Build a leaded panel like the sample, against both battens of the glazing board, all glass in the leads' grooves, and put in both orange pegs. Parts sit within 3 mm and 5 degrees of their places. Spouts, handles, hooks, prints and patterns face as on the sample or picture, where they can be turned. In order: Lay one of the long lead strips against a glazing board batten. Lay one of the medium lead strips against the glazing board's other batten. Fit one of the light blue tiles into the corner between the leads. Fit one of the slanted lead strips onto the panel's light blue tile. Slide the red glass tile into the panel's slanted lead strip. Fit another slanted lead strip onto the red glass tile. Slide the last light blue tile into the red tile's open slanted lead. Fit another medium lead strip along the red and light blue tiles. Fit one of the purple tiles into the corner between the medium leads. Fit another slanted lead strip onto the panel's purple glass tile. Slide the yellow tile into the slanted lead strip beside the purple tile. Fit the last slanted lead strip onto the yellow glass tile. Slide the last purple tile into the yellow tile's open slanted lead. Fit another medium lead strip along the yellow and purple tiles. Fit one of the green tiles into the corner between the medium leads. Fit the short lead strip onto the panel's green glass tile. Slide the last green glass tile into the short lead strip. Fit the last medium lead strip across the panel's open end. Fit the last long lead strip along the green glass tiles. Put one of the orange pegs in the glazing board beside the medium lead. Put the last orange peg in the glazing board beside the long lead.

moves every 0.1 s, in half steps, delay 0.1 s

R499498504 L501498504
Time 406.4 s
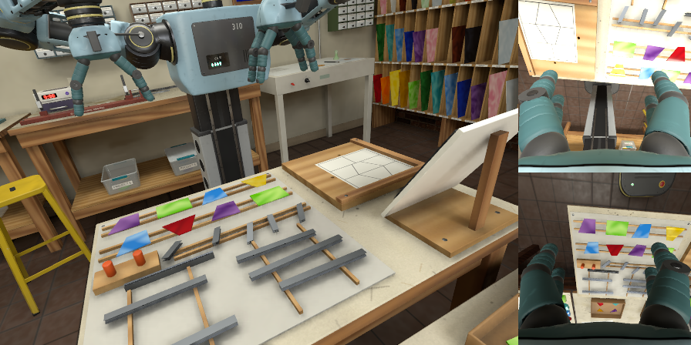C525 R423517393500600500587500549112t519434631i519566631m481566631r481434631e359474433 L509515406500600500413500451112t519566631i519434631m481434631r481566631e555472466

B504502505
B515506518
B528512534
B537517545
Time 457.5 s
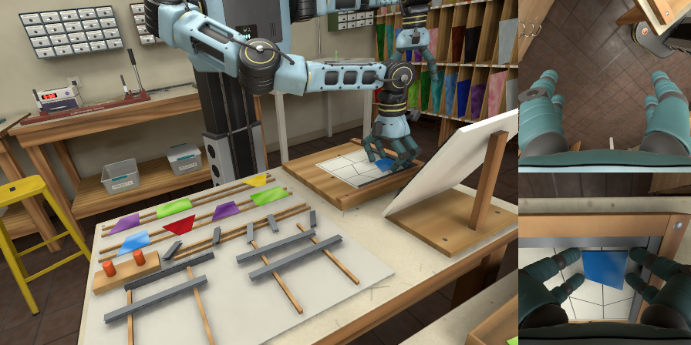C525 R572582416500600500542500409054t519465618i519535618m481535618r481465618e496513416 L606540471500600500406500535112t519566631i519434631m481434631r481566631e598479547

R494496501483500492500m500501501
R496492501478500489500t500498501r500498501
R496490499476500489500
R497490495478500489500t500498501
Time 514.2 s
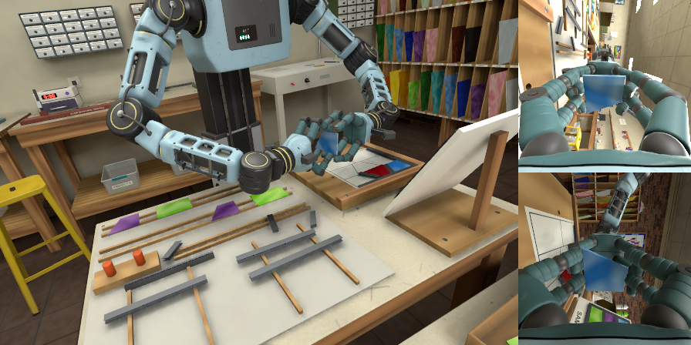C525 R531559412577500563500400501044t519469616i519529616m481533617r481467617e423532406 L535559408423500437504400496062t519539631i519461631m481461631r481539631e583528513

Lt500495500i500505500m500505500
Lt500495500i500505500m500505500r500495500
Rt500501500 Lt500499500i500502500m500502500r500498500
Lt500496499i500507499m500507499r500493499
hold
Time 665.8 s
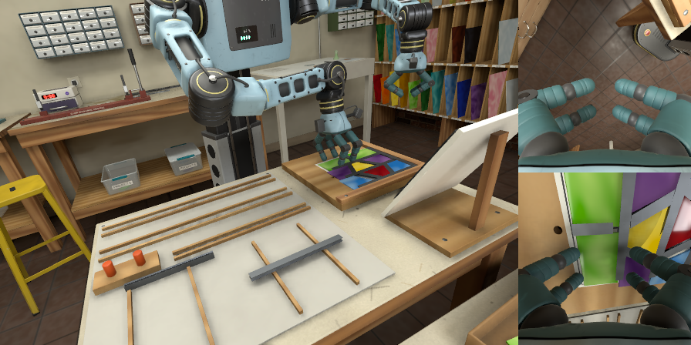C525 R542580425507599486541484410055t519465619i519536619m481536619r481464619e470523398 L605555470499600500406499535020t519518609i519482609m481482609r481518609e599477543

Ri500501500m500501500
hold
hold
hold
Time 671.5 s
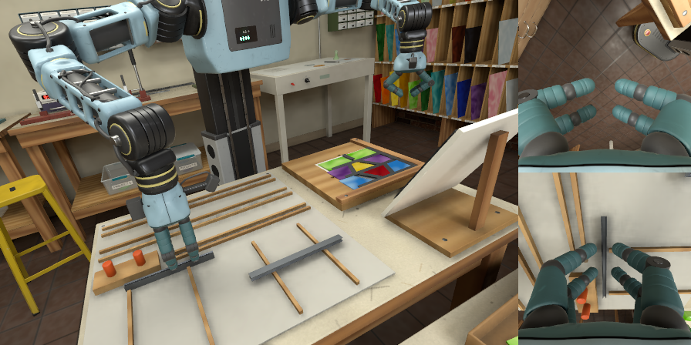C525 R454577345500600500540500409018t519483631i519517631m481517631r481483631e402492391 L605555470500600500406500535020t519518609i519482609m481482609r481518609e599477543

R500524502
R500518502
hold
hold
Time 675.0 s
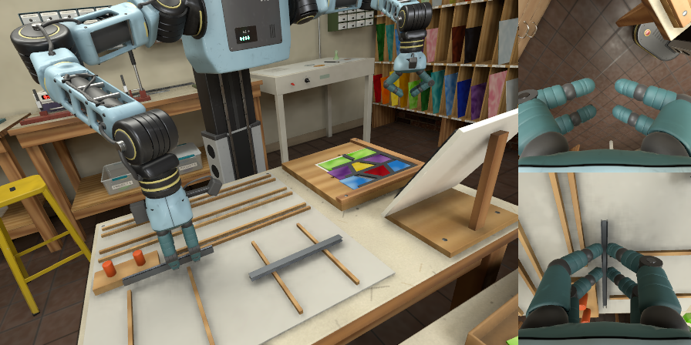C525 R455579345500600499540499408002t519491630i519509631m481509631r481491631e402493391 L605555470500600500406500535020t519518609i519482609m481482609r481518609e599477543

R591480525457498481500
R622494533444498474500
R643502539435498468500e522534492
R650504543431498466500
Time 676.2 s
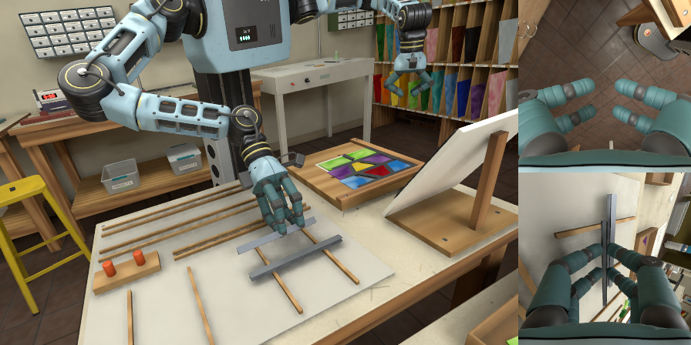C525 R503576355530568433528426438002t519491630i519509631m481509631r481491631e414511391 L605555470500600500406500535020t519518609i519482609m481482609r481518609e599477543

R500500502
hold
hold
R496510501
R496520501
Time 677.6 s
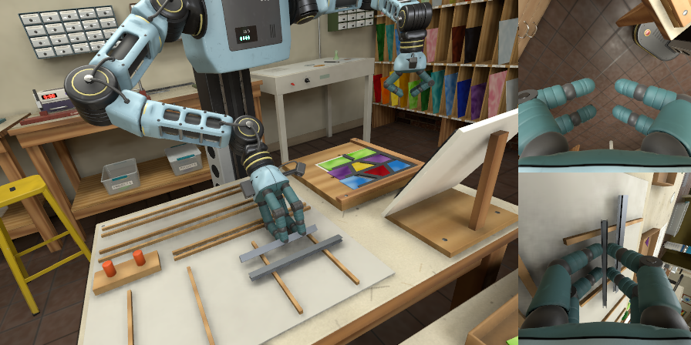C525 R503581355531567432528426439002t519491630i519509631m481509631r481491631e415514392 L605555470499600500406500535020t519518609i519482609m481482609r481518609e599477543

Rt500498500i500502500m500502500r500498500
Rt500496500i500504500m500504500r500496500
Rt500495499i500506499m500506499r500494499
Rt500495500
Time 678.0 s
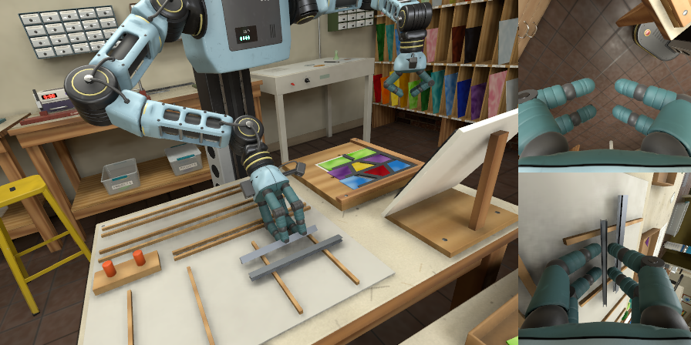C525 R503581355531567432528426439008t519488631i519512631m481512631r481488632e415514392 L605555470499600500406500535020t519518609i519482609m481482609r481518609e599477543

Rt500497501i500503500
Rt500499501m500501500r500498500
R497500504
R494500509
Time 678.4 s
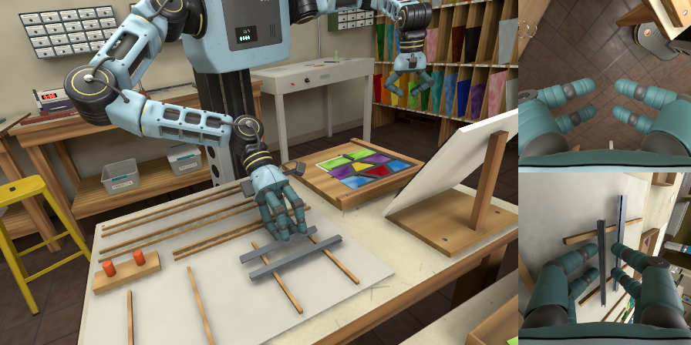C525 R503581355531567432528426439015t519485631i519516631m481516631r481484631e415514392 L605555470500600500406500535020t519518609i519482609m481482609r481518609e599477543

R491500514
R490500518
R490494518t500498500r500498501
R492484517
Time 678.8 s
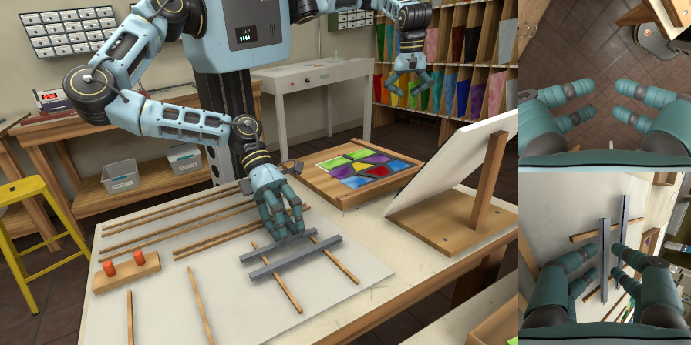C525 R502581357531567432528426439015t519485631i519516631m481516631r481484631e414514393 L605555470499600500406499535020t519518609i519482609m481482609r481518609e599477543

R494474509502500500500
R495466503507500504500t500501500r500501500
R498468498517500508500t500501500r500501500e499472484
R499476494528500514500
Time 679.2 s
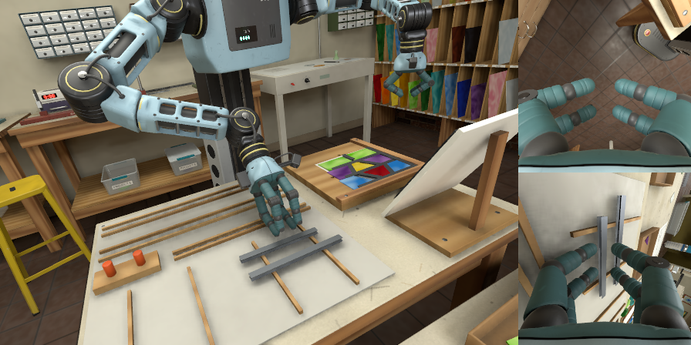C525 R501577358530569434528427438016t519484631i519516631m481516631r481483631e413512392 L605555470499600500406500535020t519518609i519482609m481482609r481518609e599477543

R502486492535500517500
R500490490541500519500
R502494490543500519500
R502494488545500519500
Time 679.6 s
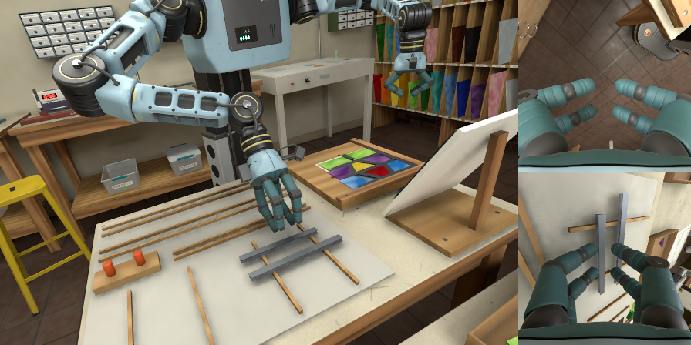C525 R501575357524580446534440427016t519484631i519516631m481516631r481484631e414508389 L605555470500600500406500535020t519518609i519482609m481482609r481518609e599477543

R504496489545500519500
R504496489545500519500
R504496489545498519500
R504496489543498519500
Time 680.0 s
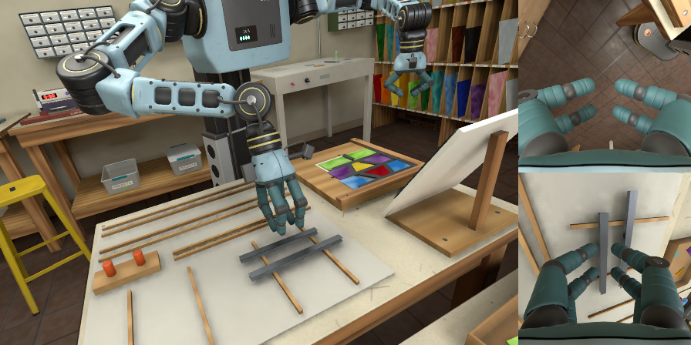C525 R501575355513594470539467414016t519484631i519516631m481516631r481484631e419507386 L605555470500600500406500535020t519518609i519482609m481482609r481518609e599477543

R504496491541500519500
R502496492535500517500
R501498494530500514500
R501496496522500511500
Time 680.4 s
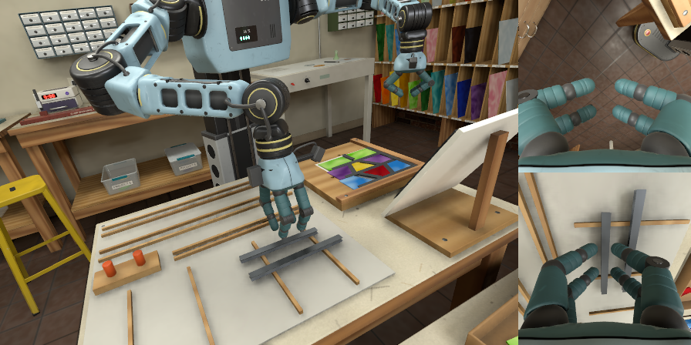C525 R502575354504600491542490410016t519484631i519516631m481516631r481484631e427508384 L605555470500600500406500535020t519518609i519482609m481482609r481518609e599477543

R500498498515500507500
hold
hold
hold
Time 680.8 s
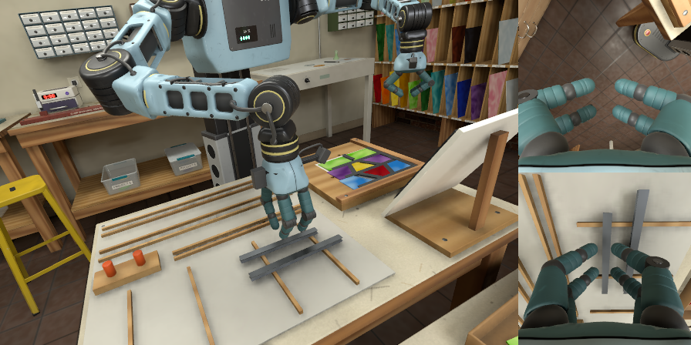C525 R502575354500600499542499409016t519484631i519516631m481516631r481484631e432508383 L605555470500600500406500535020t519518609i519482609m481482609r481518609e599477543

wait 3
R498500500
R496500499
hold
hold
R498500502
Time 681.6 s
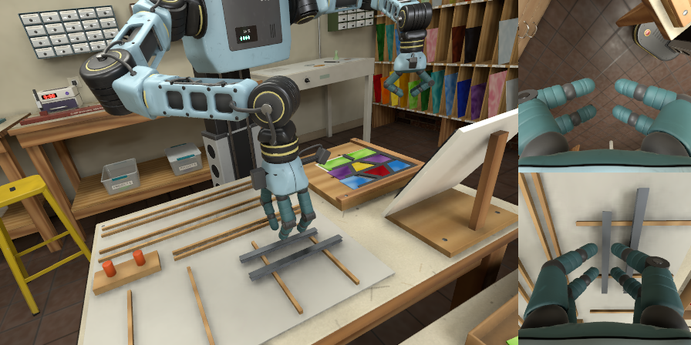C525 R502575353500600500542500409016t519484631i519516631m481516631r481484631e432508383 L605555470499600500406500535020t519518609i519482609m481482609r481518609e599477543

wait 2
Rt500497501i500503501m500503501r500497501
Rt500485504i500515504m500515504r500485504
Rt500468504i500533504m500532504r500468504
Rt500459500i500543500m500543500r500457500
Rt500464496i500538496m500538496r500462496
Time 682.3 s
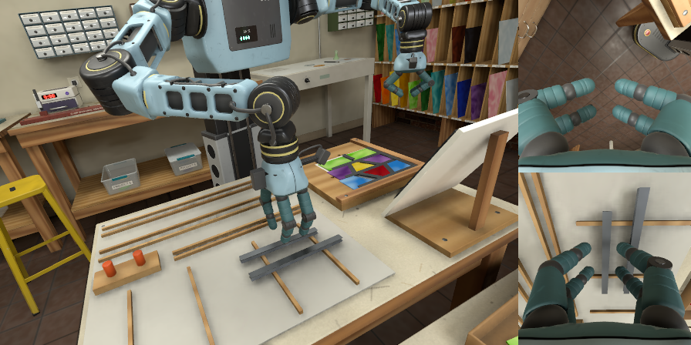C525 R502575353500600500542500409042t519470635i519528634m481528634r481472635e432508383 L605555470499600500406500535020t519518609i519482609m481482609r481518609e599477543

hold
Ri500512497m500512497
hold
hold
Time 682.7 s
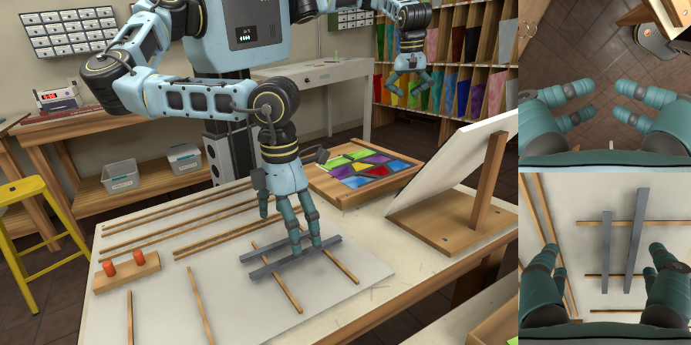C525 R502575353500600500542500409112t519435631i519564631m481564631r481436632e432508383 L605555470499600500406500535020t519518609i519482609m481482609r481518609e599477543

Rt500512500i500488500m500488500r500512500
Ri500488500r500512500
Rt500512500i500489500m500489500r500511500
Rt500511499i500490499m500490499r500510499
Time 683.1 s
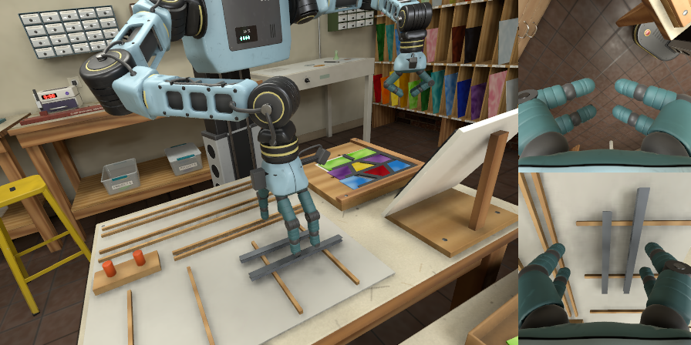C525 R502575353500600500542500409095t519445631i519556632m481556632r481444632e432508383 L605555470500600500406500535020t519518609i519482609m481482609r481518609e599477543

Rt500512497i500489500m500489499r500511499
Rt500512492i500489496m500489495r500511495
Rt500517484i500488489m500488488r500512488
Rt500515484i500485484m500483483r500517483
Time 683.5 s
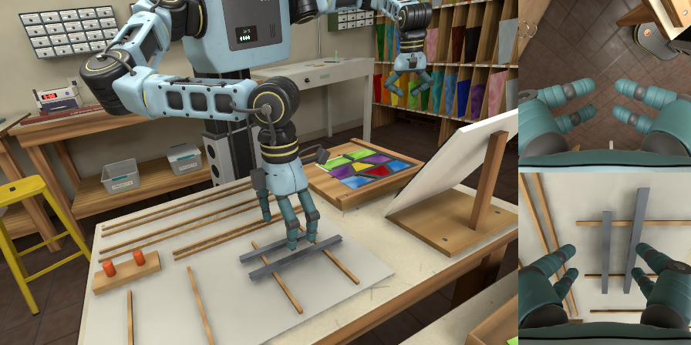C525 R502575353500600500542500409073t519457628i519546631m481546630r481455630e432508383 L605555470500600500406500535020t519518609i519482609m481482609r481518609e599477543

Rt500512487i500485484m500485484r500514484
Rt500508492i500488487m500489488r500511488
Rt500508496i500491491m500492492r500508492
Rt500505498i500492495m500492496r500508496
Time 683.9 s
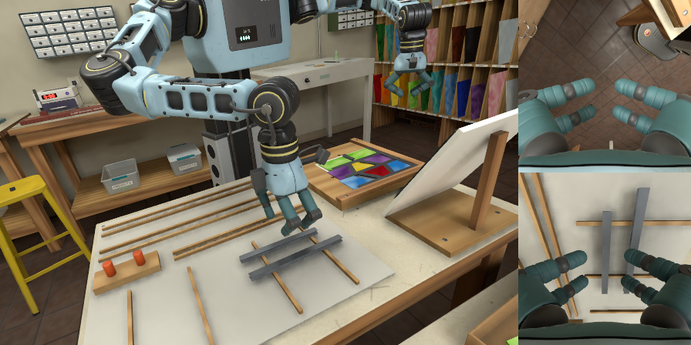C525 R502575353500600500542500409039t519474611i519529614m481528613r481471613e432508383 L605555470499600500406500535020t519518609i519482609m481482609r481518609e599477543

Rt500504499i500493497m500497498r500505498
Rt500503500i500497499m500496499r500504499
Rt500501499i500498499m500498499
Rt500504498i500495497m500494497r500506497
R500502502t500502499i500498499m500498499r500502499
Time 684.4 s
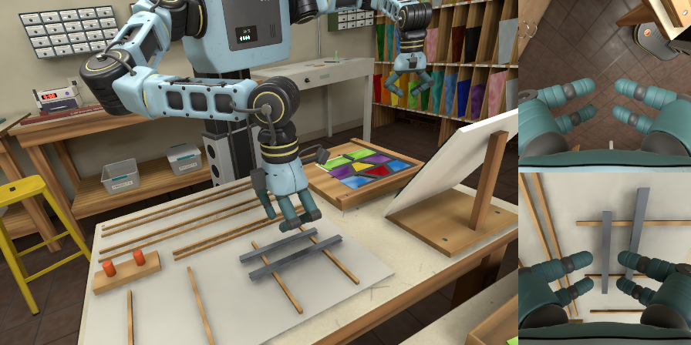C525 R502575353500600500542500409025t519480609i519521609m481522609r481478609e432508383 L605555470499600500406500535020t519518609i519482609m481482609r481518609e599477543

R500508500500502500500t500504498i500494497m500495497r500506497
R500514500500504500500t500498501i500500501m500500501r500499501
R500516500500506498500i500501502
R500514500r500498502
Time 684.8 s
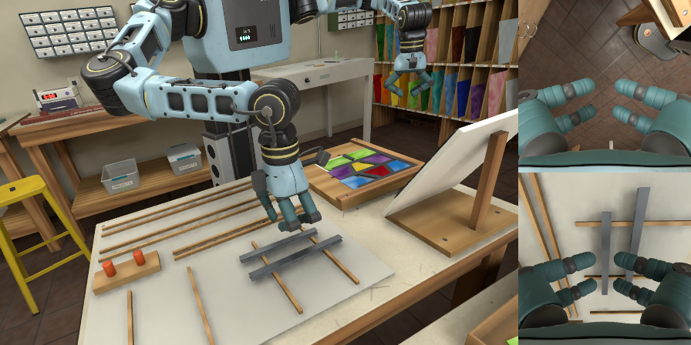C525 R502576353500600500541500409018t519483607i519517607m481518607r481483607e432509383 L605555470500600500406500535020t519518609i519482609m481482609r481518609e599477543

Rt500499501
Rm500501501
hold
hold
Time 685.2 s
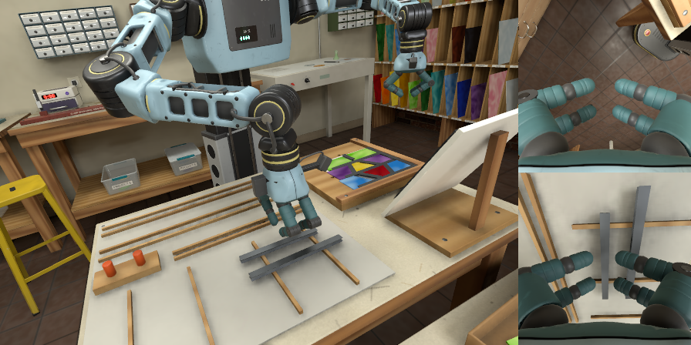C525 R502578353500600500539500408022t519481609i519519609m481519609r481481609e432509384 L605555470500600500406500535020t519518609i519482609m481482609r481518609e599477543

R496508499
R492518498
R491528496500500502500
R489534496
R490534498
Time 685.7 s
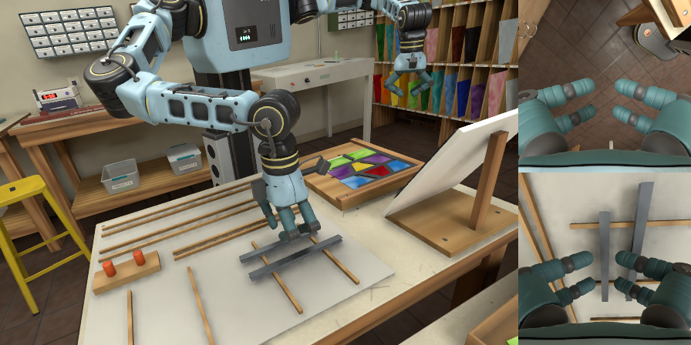C525 R501580353500600500539500408022t519481609i519519609m481519609r481481609e433510384 L605555470499600500406500535020t519518609i519482609m481482609r481518609e599477543

R492528498
R496518499
Re504498499
hold
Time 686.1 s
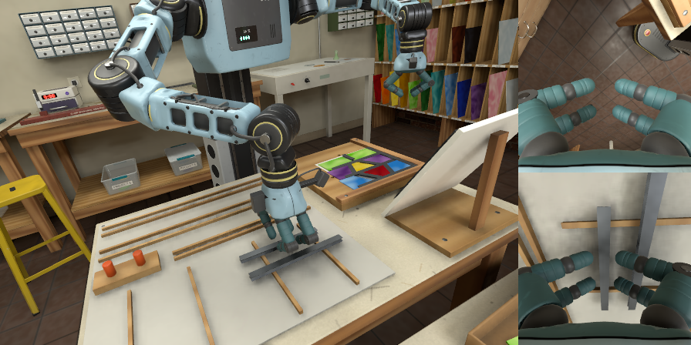C525 R500585352500600500539500408022t519481609i519519609m481519609r481481609e433512385 L605555470500600500406500535020t519518609i519482609m481482609r481518609e599477543

hold
hold
hold
Rt500505500i500495500m500495500r500505500
hold
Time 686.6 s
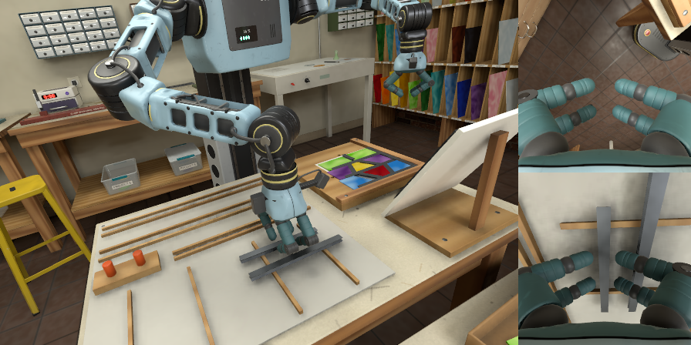C525 R500586352500600500539500408022t519481609i519519609m481519609r481481609e433511384 L605555470499600500406500535020t519518609i519482609m481482609r481518609e599477543

Rt500505500i500495500m500495500r500505500
Rt500505500i500495500m500495500r500505500
Rt500505500i500495500m500495500r500505500
Rt500505500i500495500m500495500r500505500
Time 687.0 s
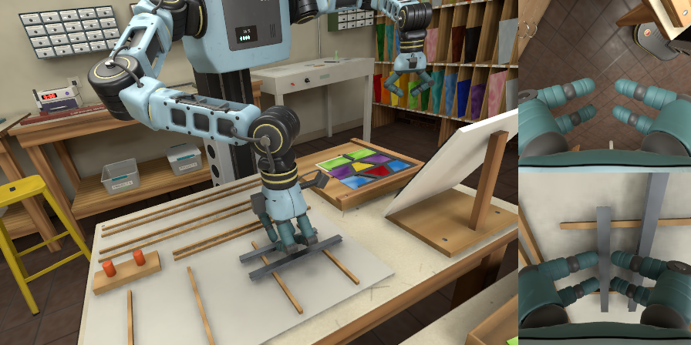C525 R500586352500600500539500408012t519486609i519514609m481514609r481486609e433511384 L605555470499600500406500535020t519518609i519482609m481482609r481518609e599477543

Rt500505500i500495500m500495500r500505500
Rt500501500i500499500m500499500r500501500
Rt500501498i500497497m500498498r500502498
Rt500503498i500495497m500495497r500505497
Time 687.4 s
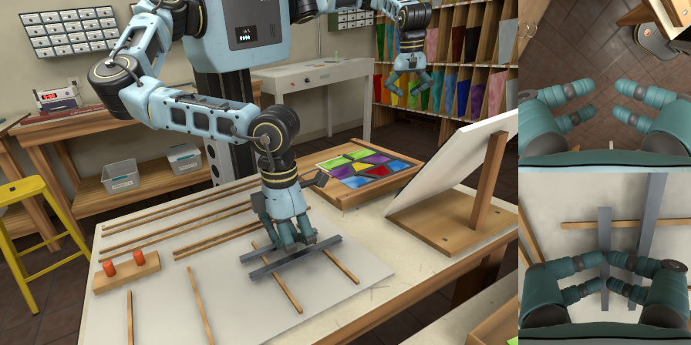C525 R500585352500600500539500408002t519491609i519510609m481509609r481491609e433511384 L605555470500600500406500535020t519518609i519482609m481482609r481518609e599477543

Ri500494497
hold
hold
R498502502t500503498
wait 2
R498488502
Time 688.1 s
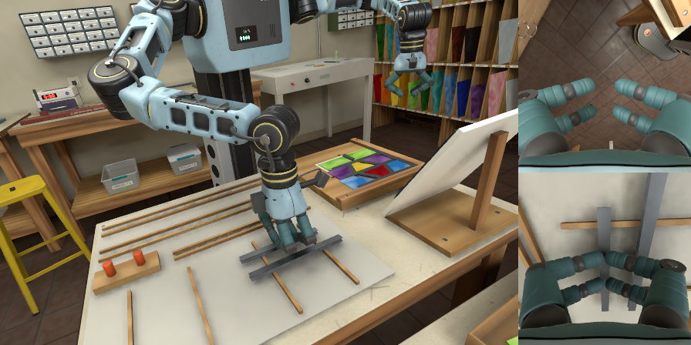C525 R500585352500600500539500408000t519492609i519508609m481508609r481492609e433511384 L605555470499600500406500535020t519518609i519482609m481482609r481518609e599477543

R499470504
R505452515500490500500
R514442533500476500500
R526450562500454500500
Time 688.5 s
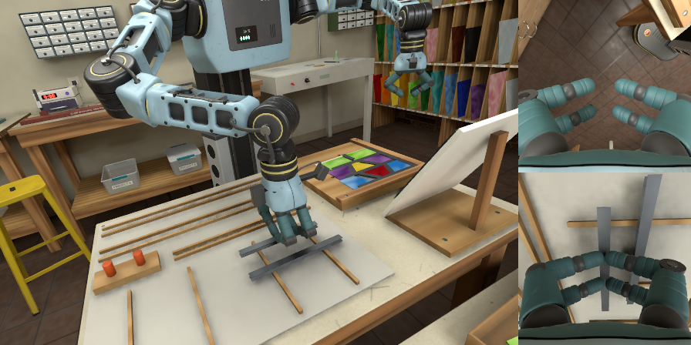C525 R501581353500600500541500409000t519492609i519508609m481508609r481492609e432510384 L605555470499600500406499535020t519518609i519482609m481482609r481518609e599477543

R539464590500434500500
R549480608500418500500
R554488617502410500500
R555494619502408500500e541508498
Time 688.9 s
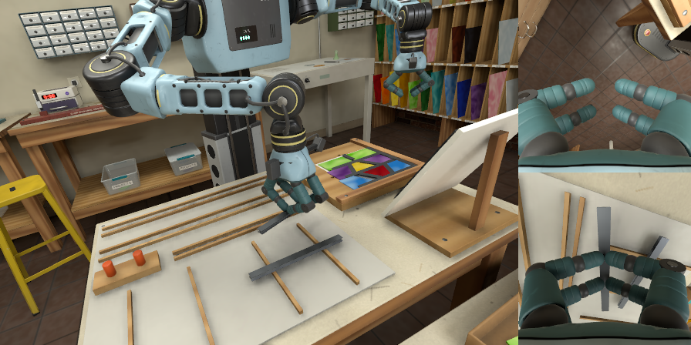C525 R506576364500600499566499425000t519492609i519508609m481508609r481492609e433509383 L605555470500600500406500535020t519518609i519482609m481482609r481518609e599477543

R555496621502408500500
R555502621500408500500
R555506621500408500500
R553510619500408500500
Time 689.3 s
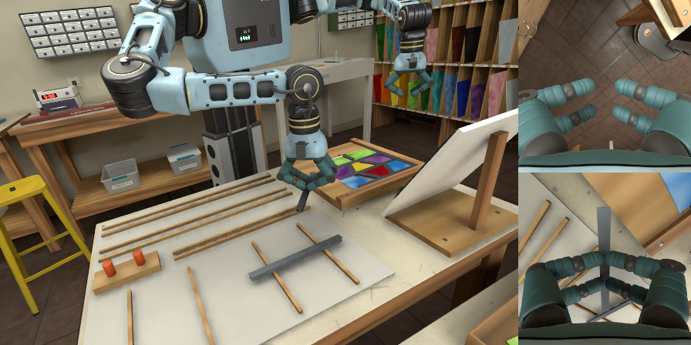C525 R517575385500600499596500473000t519492609i519508609m481508609r481492609e439511383 L605555470499600500406499535020t519518609i519482609m481482609r481518609e599477543

R552512617502410500500
R548514606502418500500
R540512592502430500500
R529510569500446498500
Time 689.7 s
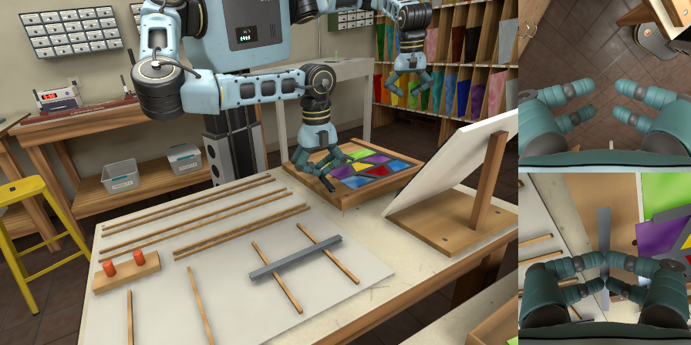C525 R525577403499600500598501521000t519492609i519508609m481508609r481492609e450514385 L605555470500600500406500535020t519518609i519482609m481482609r481518609e599477543

R519506549500462498500
R510504529500478498500
hold
hold
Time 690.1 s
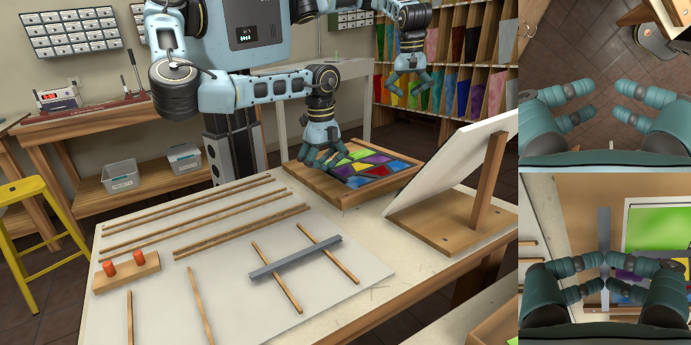C525 R529579411500600499592500540000t519492609i519508609m481508609r481492609e456515387 L605555470499600500406499535020t519518609i519482609m481482609r481518609e599477543

hold
hold
R496508499
R494516499
R495522497
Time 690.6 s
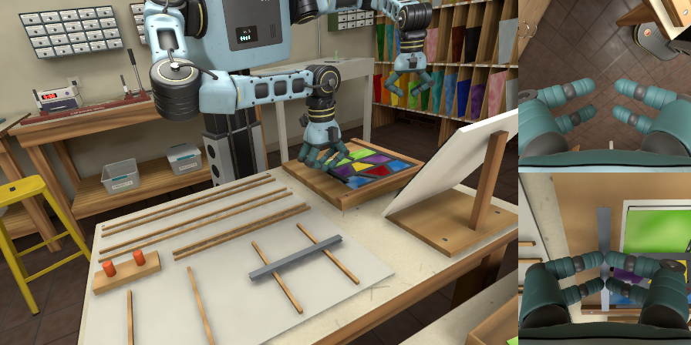C525 R529579411500600500591500542000t519492609i519508609m481508609r481492609e457515387 L605555470499600500406499535020t519518609i519482609m481482609r481518609e599477543

R497522493
R499518494
R501514494
hold
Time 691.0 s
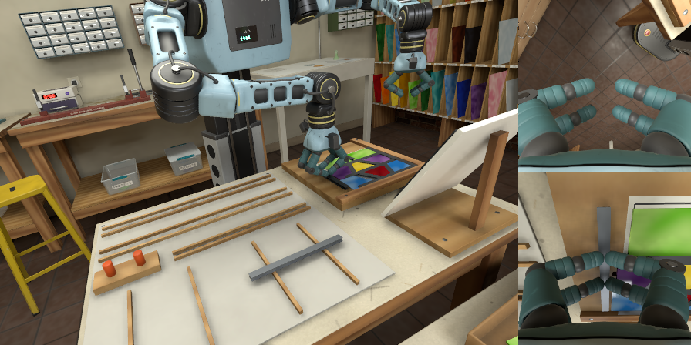C525 R529583410500600500591500541000t519492609i519508609m481508609r481492609e456516388 L605555470499600500406499535020t519518609i519482609m481482609r481518609e599477543

R498504498
hold
hold
R498500500
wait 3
